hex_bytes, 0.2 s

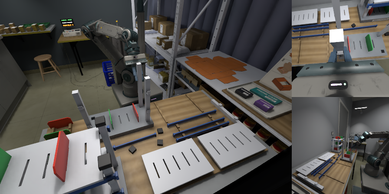R -41 365 604, 21 76 -61, -95 0 -32, 20. Base. Camera 1420, -1 63 78, 100 1 0

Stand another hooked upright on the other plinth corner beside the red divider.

7D97FF830800800800FFF800800800
